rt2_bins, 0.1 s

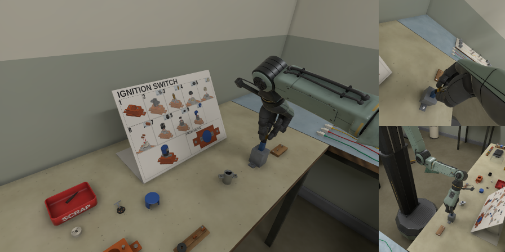R 586 -150 125, 1 6 -100, -8 -100 -6, 10, tips 19 42 148, 31 71 150, 8 71 149, -13 51 68. Base. Camera 320 458 508, 63 -58 -52, -65 -76 7

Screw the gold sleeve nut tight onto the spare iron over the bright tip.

0 128 128 128 127 128 97 255 128 128 128 128 128 128 128 128 128 128 128 128 128 128 128
